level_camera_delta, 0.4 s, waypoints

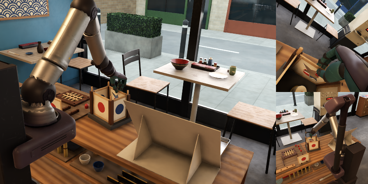R -84 576 1368, 6 100 6, 69 -9 72, 0, tips 15 38 124, 24 53 125, 6 53 126, -9 40 61, -21 39 55. Base. Camera 1580, 2 39 92, 100 -5 0

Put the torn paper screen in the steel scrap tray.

R500450500t501508498i499497499m500495498r499501496l500501497 B500500500
